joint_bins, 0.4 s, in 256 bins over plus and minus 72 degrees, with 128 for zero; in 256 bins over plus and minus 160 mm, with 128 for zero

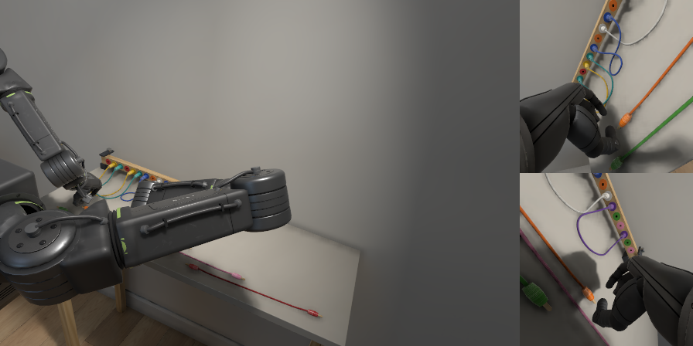R joints 104 46 -127 132 39 -81 88, 445 -202 31, 2 -34 -94, 100 7 0, 10, tips 14 23 90, 14 56 92, 6 37 62, -8 34 56, -18 32 50. L joints 111 21 -132 128 53 -81 109, 434 125 32, -1 35 -94, -100 -2 0, 10, tips 14 -23 90, 14 -55 92, 6 -37 62, -8 -34 55, -18 -32 50. Torso joints 639. Base. Camera -144 -527 647, 84 23 -50, 35 -92 16

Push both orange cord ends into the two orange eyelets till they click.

130 114 114 123 127 131 144 12 128 131 128 129 124 128 128 128 128 128 128 128 128 128 128 125 117 120 123 126 132 137 13 128 124 128 128 132 128 128 128 128 128 128 128 128 128 128 129 128 128 128
